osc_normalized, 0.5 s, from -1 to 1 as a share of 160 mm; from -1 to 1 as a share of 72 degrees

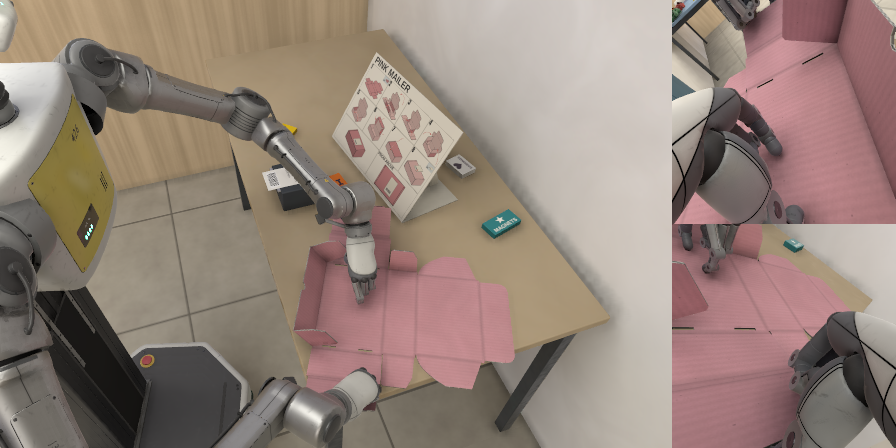R 576 -198 833, 0 17 -99, 80 60 11, 11, tips 14 19 123, 22 45 69, 7 47 80, -11 43 71. L 602 88 809, 0 -1 -100, -14 99 -1, 34, tips 14 -16 124, 16 -85 126, 7 -47 80, -11 -43 72. Base. Camera 519 -635 1884, 3 66 -75, 100 -4 0

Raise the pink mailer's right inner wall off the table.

[-0.049, 0.212, 0.367, -0.120, 0.039, 0.072, 0.81, 0.000, 0.000, 0.000, 0.000, 0.000, 0.000, 0.000, 0.000, 0.000, 0.000, 0.000, 0.000, 0.000, 0.000, 0.000, 0.000, 0.000, 0.000, 0.17, 0.000, 0.000, 0.000, -0.006, -0.001, -0.001, 0.000, 0.000, 0.000, 0.000, 0.000, 0.000, 0.000, 0.000, 0.000]
